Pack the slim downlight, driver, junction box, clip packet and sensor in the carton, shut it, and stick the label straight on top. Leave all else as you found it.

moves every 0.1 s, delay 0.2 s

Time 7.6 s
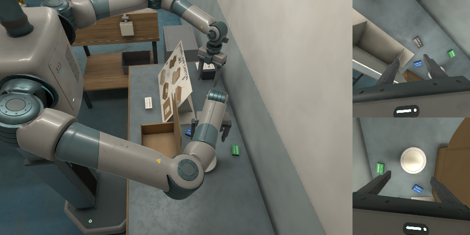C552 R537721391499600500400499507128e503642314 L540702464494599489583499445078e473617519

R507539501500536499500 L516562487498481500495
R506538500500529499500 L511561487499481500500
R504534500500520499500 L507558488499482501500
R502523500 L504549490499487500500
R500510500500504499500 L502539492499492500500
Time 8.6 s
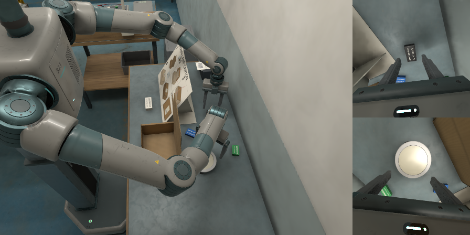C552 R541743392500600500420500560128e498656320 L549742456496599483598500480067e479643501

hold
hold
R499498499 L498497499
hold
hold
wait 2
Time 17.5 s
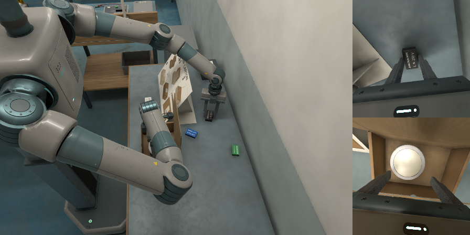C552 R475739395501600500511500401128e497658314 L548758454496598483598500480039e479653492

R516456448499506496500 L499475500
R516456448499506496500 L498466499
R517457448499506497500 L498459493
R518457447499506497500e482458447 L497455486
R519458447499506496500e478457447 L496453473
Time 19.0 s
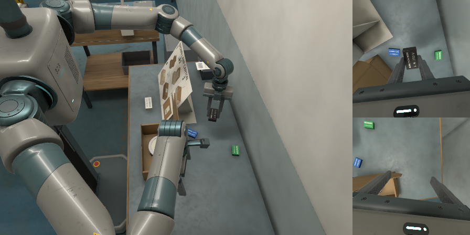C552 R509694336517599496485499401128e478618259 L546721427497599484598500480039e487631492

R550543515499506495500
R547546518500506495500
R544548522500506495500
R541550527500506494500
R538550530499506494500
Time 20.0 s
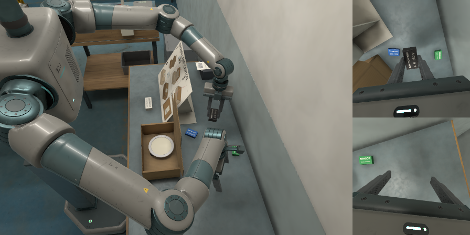C552 R553732353526596490466499406128e496640290 L546720427496598483598500480039e487631492

hold
hold
hold
hold
hold
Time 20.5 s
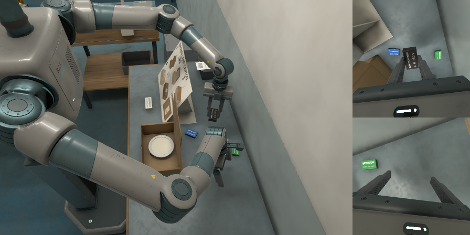C552 R557742361529595488463500407128e498646301 L546720427496598483598500480039e487631492

hold
R499499501 L499499501
R498499501
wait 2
R499499501 B501498505
B505494518
B511488536
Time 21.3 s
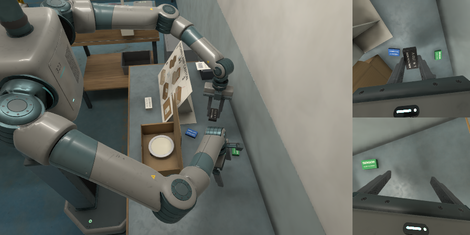C552 R557742362529595489463500407128e498647301 L546720427496598483598500480039e486631492

B515483550
B518480558
B518480559
B516482553
L497498500 B511487540
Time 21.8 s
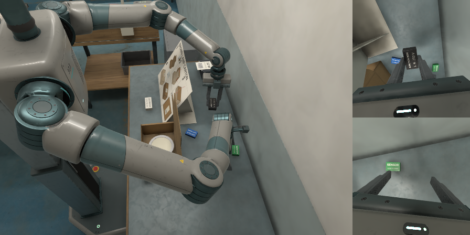C552 R568743385530595494479500402128e516647313 L547721447499598483600500496039e478631501

B506493522
hold
hold
hold
hold
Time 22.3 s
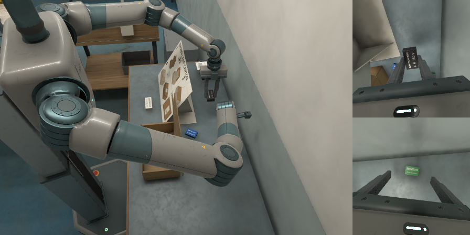C552 R573742399531595496489500401128e531646325 L545720459501598483600500506039e470631507

hold
hold
hold
hold
hold
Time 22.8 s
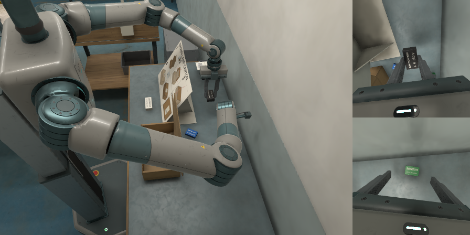C552 R573742400531595497489500401128e531647325 L545721460501598483600500506039e470631507

hold
R499497499 L498497499500501500500
R498488495 L494484492500504500500
R496478487 L489469483500508500500
R493477472 L482454475500512500500
R490483457 L477447470500515500500
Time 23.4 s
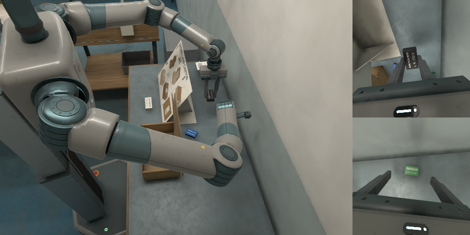C552 R573741399531595496489500401128e531646325 L545719459501598483600500505039e470630507

R489490447 L474444467500516500500
R489494444 L471444467500517501500
R489497445 L468446467500517501500
R489499447 L466447467500517501500
R490500453 L464449466500517501500
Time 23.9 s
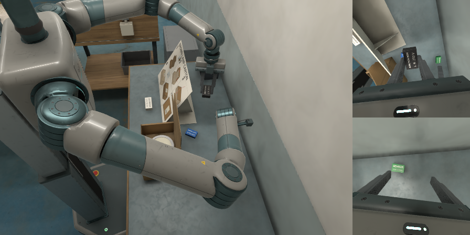C552 R569735382531595497489500401128e530641307 L536698446498599483599499484039e471618509

R491501461 L461452465500517501500
R494500475 L458455464499517501500e505473492
L455460463499516501500
L452465461499516501500
L449471460500517501500
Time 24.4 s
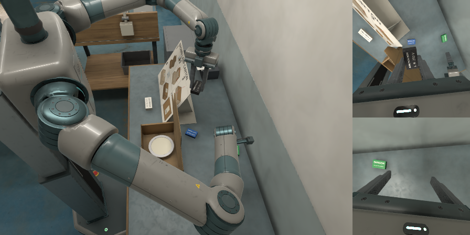C552 R566735363531595497489500401128e524638289 L521677431494599485592499460039e472606508

L446480459500517501500
R499499500 L445488458500517501500
L445501457500517501500
L448513458499517501500e517506471
L454527459499516501500e519517466
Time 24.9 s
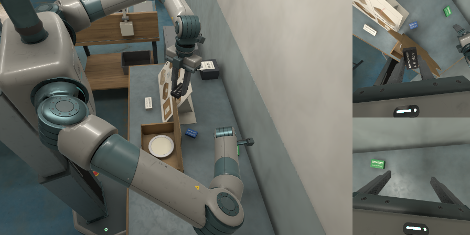C552 R566735362531595497489500401128e524638289 L500666414490599487579500439039e476598501

L462537460499516501500e520525461
L470546460500516500500e520533459
Re501501502 L477551461500517500500e517536458
L482555464499517500500e514539458
L487557467499517500500
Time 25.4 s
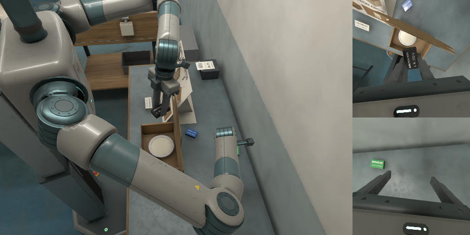C552 R566735362531595497489500401128e524638289 L483678395486598490562501421039e485605486

L489560471499516499500
L491562474499516499500
L493563478499516499500
L494565481499516499500
L495566486500516499500
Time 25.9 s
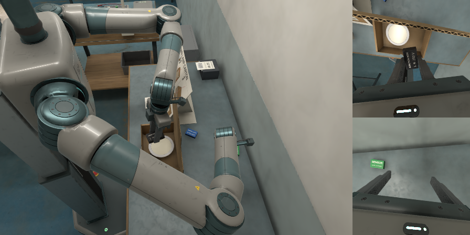C552 R566735362531595497489500401128e524638289 L477703381483598493540501408039e489622469

L496566490500515499500
L498562494500513499500
L498558496499510499500
L498551498499506499500
L498545500
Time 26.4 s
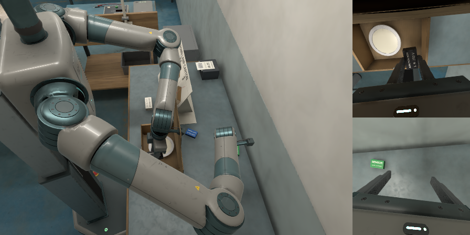C552 R566735362531595497489500401128e524638289 L476732375482598497518501402039e488640457

L499538500500501499500
L499532500
L499524500
L499517501
L499511501
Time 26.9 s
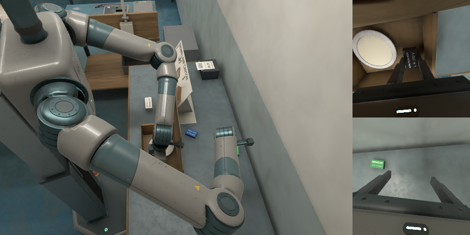C552 R566735362531595497489500401128e524638289 L476750374482598498512500401039e484652453

L499506501
hold
hold
hold
L499499500500500500510
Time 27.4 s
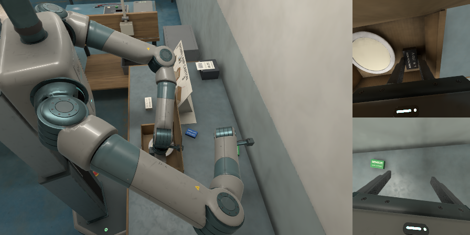C552 R566735362531595497489500401128e524638289 L476757374483598498512500401039e482655452

L499499500500500500509
hold
hold
L499498501
L499489501
L499477501
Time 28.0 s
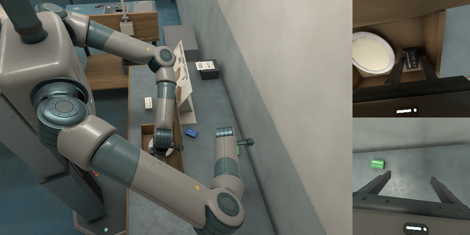C552 R566735362531595497489500401128e524638289 L476757374483598498512500401048e482655452

L499462500
L499450501
L499440501501497500500
L499435502502492500500
L499432503504486500500
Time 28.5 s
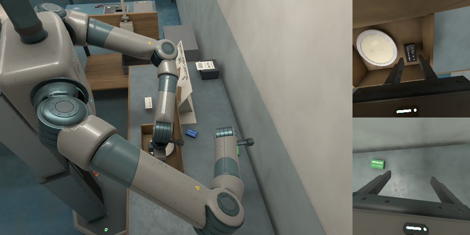C552 R566735362531595497489500401128e524638289 L476743374483599498512500401048e485649454

L500430505505480499503
L501430507506475499500
L502430508507472499503e508454506
L504431511508471500500e507450506
L506431513508471500500e505449506
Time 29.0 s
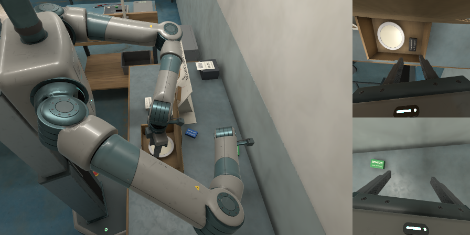C552 R566735362531595497489500401128e524638289 L477714376485599499538505407052e490631458

L509432516508471500500e502452511
L511433519508471499500
L517436523508470499500
L523440526508470499504
L533448529507470499500
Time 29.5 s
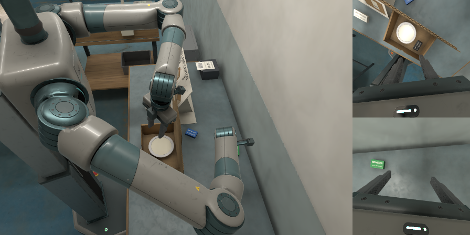C552 R566735362531595497489500401128e524638289 L481685382485599504573514433052e492610462

L541458531507471499500
L550474532508471499500
L555488533508471499500
L556506532508471499500
L553521530508471498504
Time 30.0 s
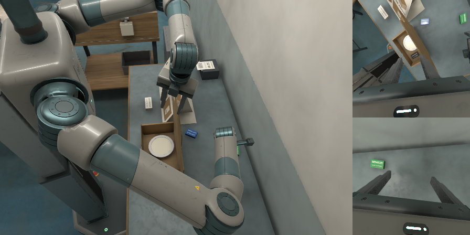C552 R566735362531595497489500401128e524638289 L498667395484598508595518473056e489594471

L548536528508471498500
L542546525508471498500
L536554522508471497500
L531559520508472497500
L526562518508472497500
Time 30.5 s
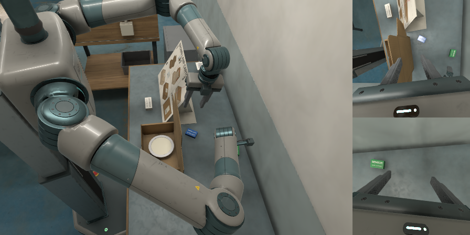C552 R566735362531595497489500401128e524638289 L519678407479597511597518518060e489599471

L521565517508471497503
L516566516508471497500
L511568515507471497500
L506568514507472497500
L501569513507472498500
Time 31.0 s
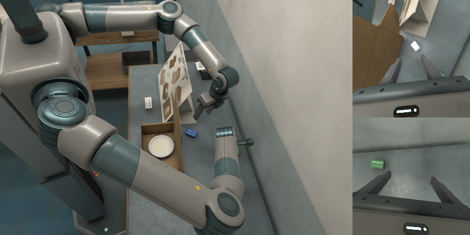C552 R566735362531595497489500401128e524638289 L530705414476596513580512559063e491614467

L496567511507474498500
L492563510507477498503
L490553508505482498500
L491541507504486498500
L493525504
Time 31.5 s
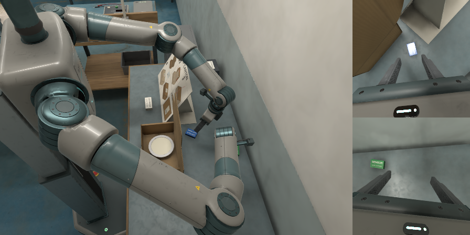C552 R566735362531595497489500401128e524638289 L530734419472595513551503586066e489633461

hold
hold
hold
hold
L495513504
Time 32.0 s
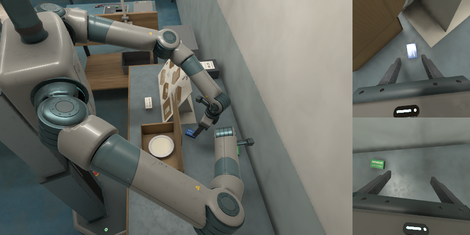C552 R566735362531595497489500401128e524638289 L528743421472595513542500591066e487640460

L492527508500501500500
L490534509
L491529507
L492522504
L494516503
L496510502
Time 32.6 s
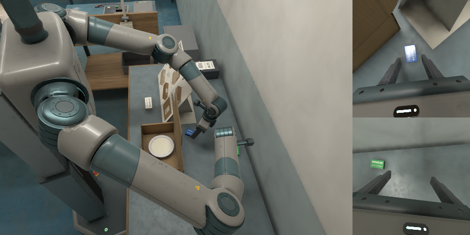C552 R566735362531595497489500401128e524638289 L526752423472595513543500590066e485647459

L497505501
hold
hold
hold
L499498501500500500464
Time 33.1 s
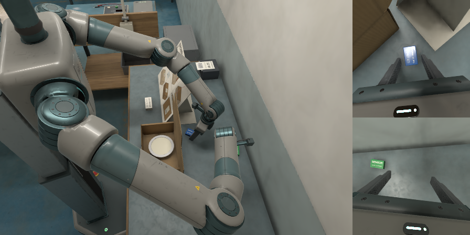C552 R566735362531595497489500401128e524638289 L524757424472595513543500590066e484650459

hold
hold
L498499500
L498496500
L498490500e502491502
L499481501
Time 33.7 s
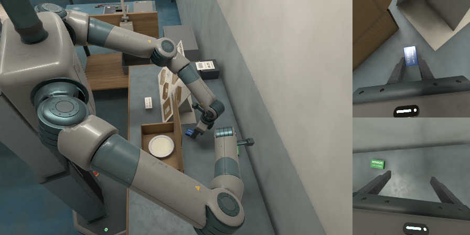C552 R566735362531595497489500401128e524638289 L524757424472595514543500590038e484650459

L499470501
L498471501
L498479501
hold
L499497500500500500500
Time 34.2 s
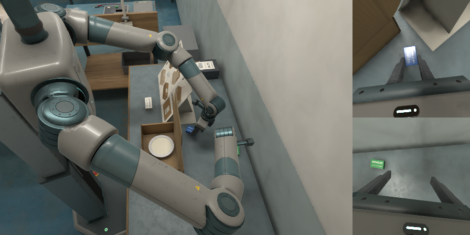C552 R566735362531595497489500401128e524638289 L524749424472595514543500590038e486643463

L499499500
hold
L498495501499501499500
L498477501498507499500
L498455501496513499500
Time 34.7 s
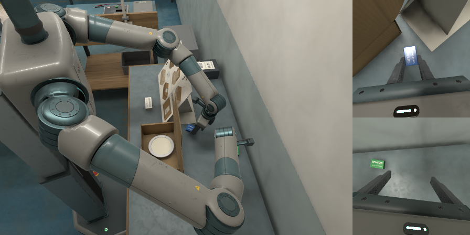C552 R566735362531595497489500401128e524638289 L524747423472595514543500590038e486642463

L498438501494518498500
L497432501494520498500
L496430502494522498500
L495430502494524499500
L493430502494526499500
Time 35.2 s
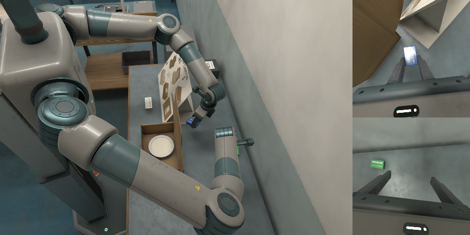C552 R566735362531595497489500401128e524638289 L524733424477596513557503582038e487628473

L491430502494526498500
L489430502495527498500
L486431502495527498500
L481432502496527498500e489455519
L476434502497526498500
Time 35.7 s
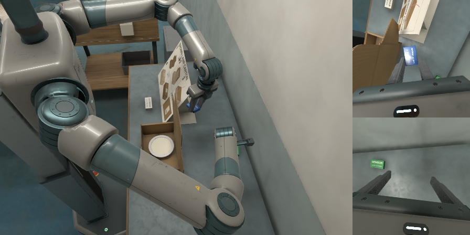C552 R566735362531595497489500401128e524638289 L522700424486598511585506552038e485608484

L468439501497526497500
L460446500497526497500
L450456498498527497500
L443466494499527498500
L438483488499527498500
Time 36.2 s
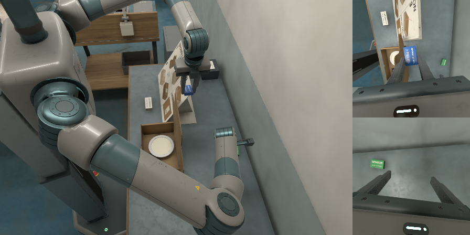C552 R566735362531595497489500401128e524638289 L513675424495599510598503519038e479589494

L438500483499526498500e500495496
L442520478500526498500e509506488
L449534475500527497500
L457546473500527497500
L466552472501527497500
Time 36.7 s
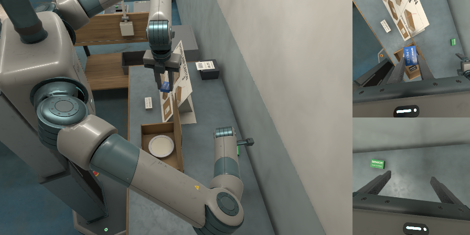C552 R566735362531595497489500401128e524638289 L487667419505599509597497475038e477583495

L474556471501527497500
L481558470502527496500e522543456
L488559469502526495500e518543453
L495559468502526495500
L503559467503526495500
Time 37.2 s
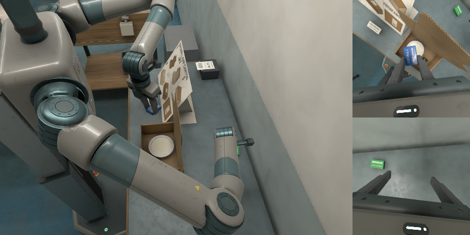C552 R566735362531595497489500401128e524638289 L474689406513599507579495438038e487598479

L511557466503527495500
L518555465504527495500e504540464
L523553465504526495500e498554475
L527552466505526495500e492567484
L530551468505525494500e487572492
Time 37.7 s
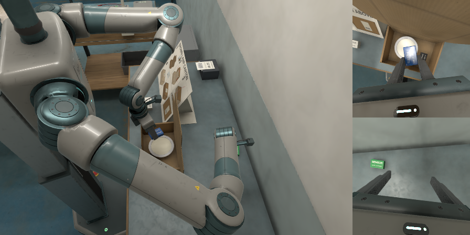C552 R566735362531595497489500401128e524638289 L475713393521598506552494415038e492616459

L529549472504521495500e485563491
L525546477503515496500e484555492
L516544486502509497500e483549496
L507542494e484542499
L502537500
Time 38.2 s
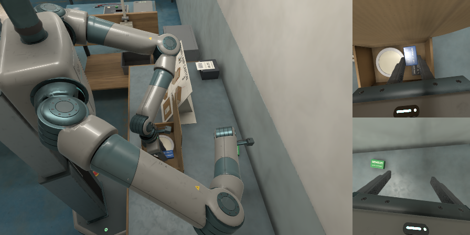C552 R566735362531595497489500401128e524638289 L489737378529596504516499401038e487643452

L500531501
L499524501
L499517501
L499511500
L499506501
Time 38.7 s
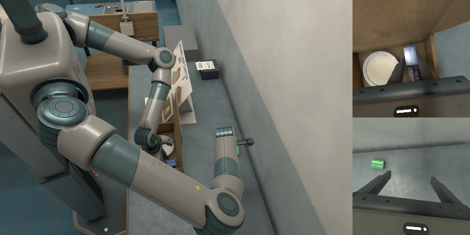C552 R566735362531595497489500401128e524638289 L491753377531595504512500401038e482656451

L499503501
hold
hold
hold
R500498514500500500490 L499499500500500500510
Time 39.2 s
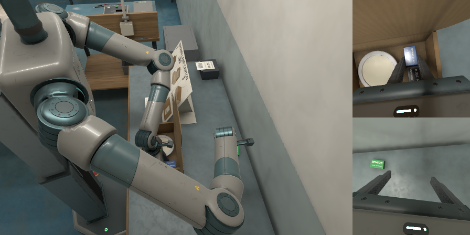C552 R566735362531595497489500401128e524638289 L491756376531595504512500401038e481658451

R502498528500500500476 L499497500
R504499544 L499488500
R506500553500500500486 L499477501
R507501557 L499462501
R508501557500501500488 L497452504500499500500
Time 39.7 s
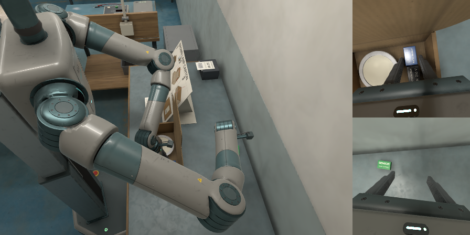C552 R567735372531595497489500401091e526640295 L491754376531595504512500401048e481658451

R508504554 L494450517499493500500
R508508549 L488456534499486501503
R508514535 L484466550498479502500
R508518521 L482473558498474502500
R505514509 L480481562497471502500
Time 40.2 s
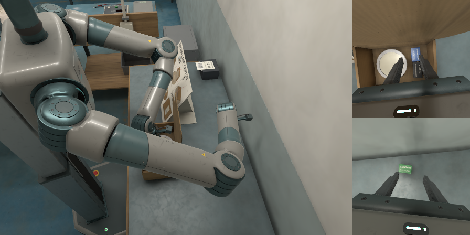C552 R571738394530595496488500401078e531644318 L489736383530595505522499402051e485648457

R502507503500500499497 L479485564497469502504
L478491565498469503500
L478495566498469503500
L478499566498469503500
L478501565498470503504
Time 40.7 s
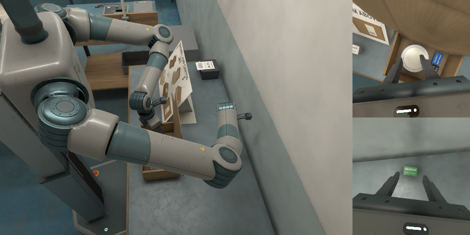C552 R573742398531595496488500401075e531647325 L480728410523597512561496421055e479648481

L478502565498470503500
R499499500 L478503564497470502500
L478506564497469502500
L478508563497469502504
L479512563498470503500
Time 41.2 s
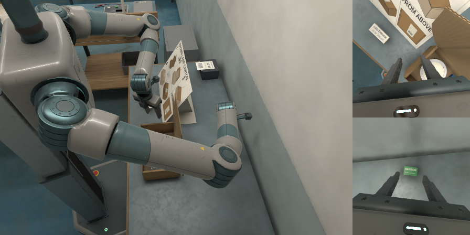C552 R573742398531595496488500401075e531647324 L472729435513598516587496452059e463650507

L479515561498470503500
L480519557498471502500
L482521552498473502500
L485522542498480501500
L490521531499488501503
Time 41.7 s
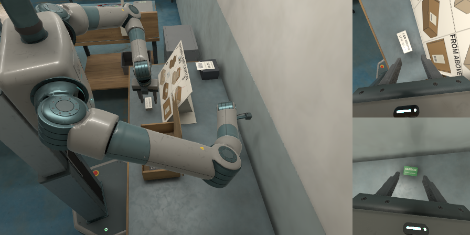C552 R573742398531595496488500401075e531647324 L463735461502599515600499496063e437649530

L493515518500494500500
hold
hold
hold
hold
